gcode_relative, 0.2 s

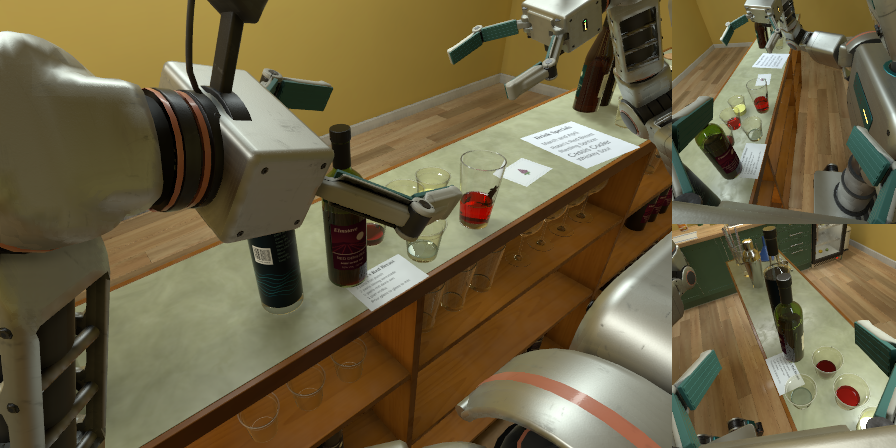R 456 -67 350, 29 84 -45, 95 -29 7, 144. L 286 270 403, 17 -93 -34, -95 -6 -30, 144. Camera 28 495 568, 67 -45 -59, -59 -81 -5

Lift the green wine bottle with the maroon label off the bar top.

T1 G91 G1 X19.1 Y36.0 Z-27.7 A-0.6 B1.3 C-3.8 S144.0
